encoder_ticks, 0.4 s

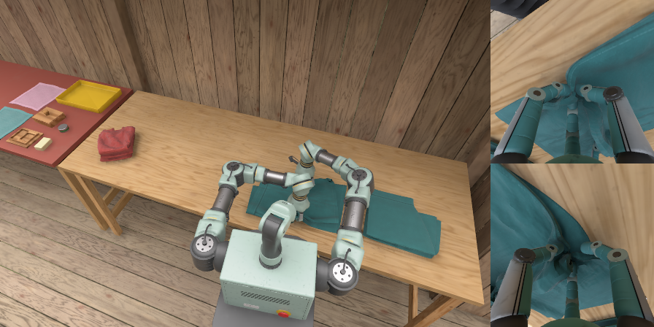R joints 100 15 -109 70 -103 92 -90, 593 -87 26, 0 0 -100, 42 -91 0, 33, tips 0 -24 147, 21 12 147, -22 12 147. L joints 87 3 -87 102 -130 114 145, 401 -71 29, -1 0 -100, 9 100 0, 5, tips 0 12 143, 7 -3 142, -10 -5 143. Torso joints 243. Base. Camera -390 -35 1226, 66 16 -74, 20 -98 -3
3180,2218,803,2848,872,3100,1022,33,0,-24,147,21,12,147,-22,12,147,3040,2086,1059,3203,570,3349,3696,5,0,12,143,7,-3,142,-10,-5,143,243,0,0,2048

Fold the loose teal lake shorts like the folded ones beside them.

3183,2216,803,2843,874,3104,1016,51,0,-31,147,27,15,147,-32,19,147,3040,2086,1059,3203,570,3349,3695,15,0,-9,130,-16,9,123,17,10,122,243,0,0,2048
